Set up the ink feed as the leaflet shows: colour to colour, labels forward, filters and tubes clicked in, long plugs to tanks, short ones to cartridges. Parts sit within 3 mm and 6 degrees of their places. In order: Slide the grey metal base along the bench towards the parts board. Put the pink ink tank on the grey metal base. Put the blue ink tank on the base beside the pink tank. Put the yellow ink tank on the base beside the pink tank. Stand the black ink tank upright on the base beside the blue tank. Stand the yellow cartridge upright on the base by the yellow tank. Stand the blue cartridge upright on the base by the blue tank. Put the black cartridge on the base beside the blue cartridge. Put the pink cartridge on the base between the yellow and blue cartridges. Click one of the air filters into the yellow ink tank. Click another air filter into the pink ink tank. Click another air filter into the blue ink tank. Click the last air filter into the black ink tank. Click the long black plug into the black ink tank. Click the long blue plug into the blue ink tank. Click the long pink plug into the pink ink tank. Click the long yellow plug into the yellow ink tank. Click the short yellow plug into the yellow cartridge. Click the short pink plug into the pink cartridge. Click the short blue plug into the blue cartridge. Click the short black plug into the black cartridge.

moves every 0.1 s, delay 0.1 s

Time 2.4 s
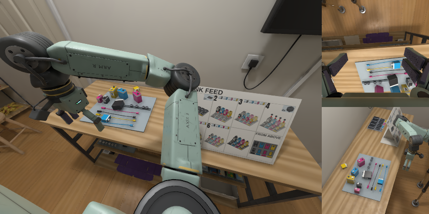C543 R434580312500600500405500533120e518547330 E519543

hold
B500501500
B501504500
B501507500
B502511500
B503515500
B504519500
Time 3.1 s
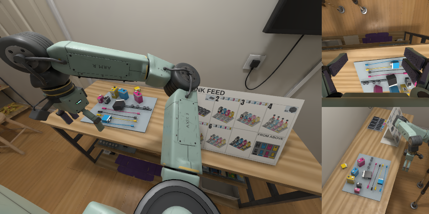C543 R434580312500600500405500533120e517547330 E519543

B504523500
B505526500
B505529500
B506532500
B506534500
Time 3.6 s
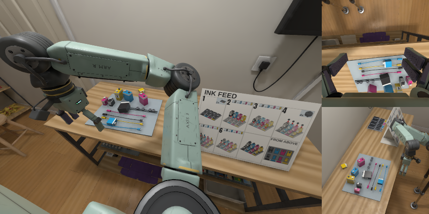C543 R434580312500600500405500533120e517547331 E519543

B507537500
B508540500
B508542499
B508543499
B508544500
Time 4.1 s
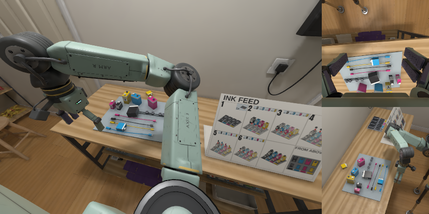C543 R434580312500600500405500533120e516547331 E519543

B509546500
B509545500
B509546500
B508546500
B508547500
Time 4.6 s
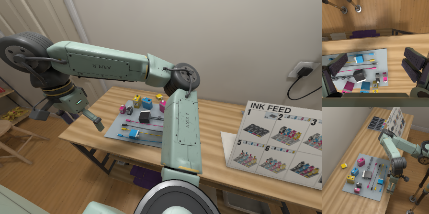C543 R434580312500600500405500533120e516547331 E519543

B508546500
B509545500
B509544499
B508542499
B507541500
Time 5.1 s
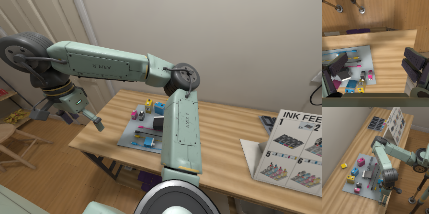C543 R434580312500600500405500533120e517547331 E519543

B507539500
B507535500
B506532500
B505530500
B505527500
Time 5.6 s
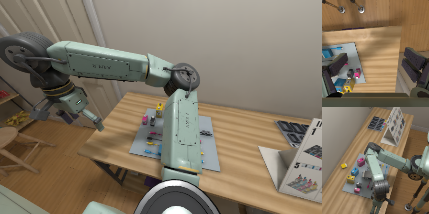C543 R434580312500600500405500533120e517547331 E519543

B505524500
B504520500
B503517500
B502513500
B502509500
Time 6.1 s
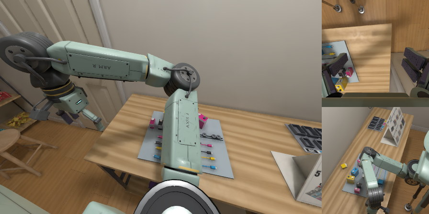C543 R434580312500600500405500533120e518547330 E519543

B501506500
hold
hold
hold
hold
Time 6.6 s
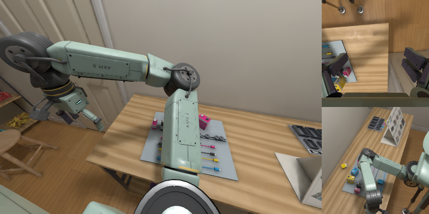C543 R434580312500600500405500533120e518547330 E519543

hold
R500500500500523500460
R500500500500545500460
R500500500500556500460e509477488
R500500500500557500500e505487493
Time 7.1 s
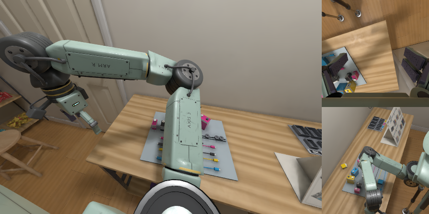C543 R434580312500600500426500567120e521540327 E519543

R500500500500557500500e502496498
R500500500500556500500e501500500
R500500500500556500460e500501500
R500500500500556500500e500501500
R500500500500556500500e500500500
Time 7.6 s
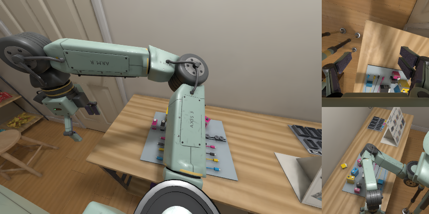C543 R434580312500600500519500598098e521539326 E519543

R500500500500557500500e500500500
R500500500500557500500e500500500
R500500500500552500500e501498499
R500500500500533500500
hold
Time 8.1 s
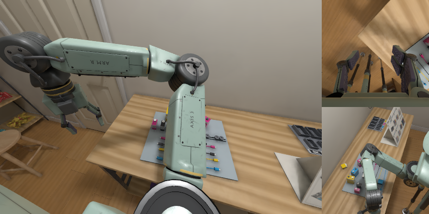C543 R434580312500600500592500539077e522538325 E519543

hold
hold
R517501502500506500500
R534503505500513500500
R548504507500517500500
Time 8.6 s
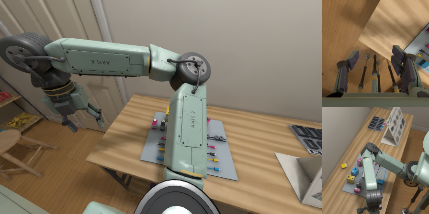C543 R439581312500600500596500530077e529538323 E519543

R551504507500518500500e552508485
R553505508500520500500
R553505508500520500500
R553504508501520499500
R552504507501519499500
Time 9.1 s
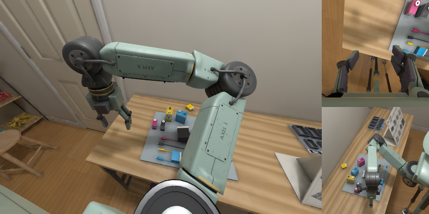C543 R465583316499600501600501496077e557542312 E519543

R553505507500519499500e544513468
R552505507500519499500e541515467
R552505508500519499500
R553505508500519499500
R553504508500519499500
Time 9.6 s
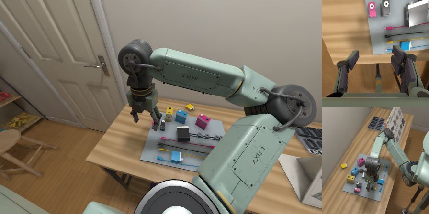C543 R493585320500600502592501462077e579549293 E519543

R553505508500520499500e527499449
R552505508501519499500e521495449
R553504508501520498500e519502454
R552504507500519499500e514506461
R553505508500520499500e509494455
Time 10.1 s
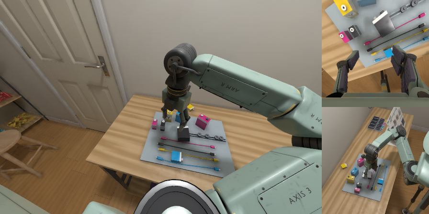C543 R520588324501600502573500432077e590551269 E519543

R553505508501519499500e506492457
R552504507501519498500e505499467
R553505509500519499500e505505474
R555506510501519498500e503505479
R554508511502517495500
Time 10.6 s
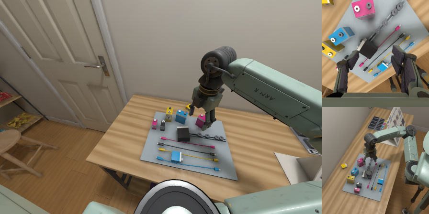C543 R548591328503600501545500411077e593552251 E519543

R554510513503516492500
R553511515504515490500
R554511516504515489500
R554511516503515489500
R554512516502515489500
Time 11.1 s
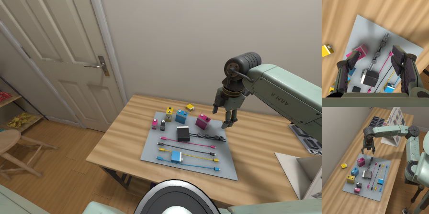C543 R577596335518598504518500402077e593551248 E519543

R553512516501514488500
R554511516501514488500
R552511516501514489500
R552511516500514489500
R553511516499514488500
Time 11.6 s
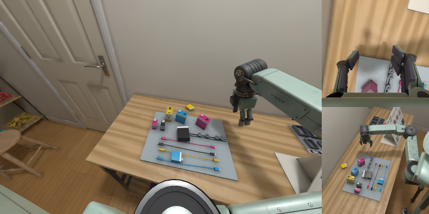C543 R605602342535593497491500400077e592551256 E519543

R555511515499513488500e499508527
R555511511499510488500
R556510507498507487500
R555509502497503486500e501513514
R555508499497500486500
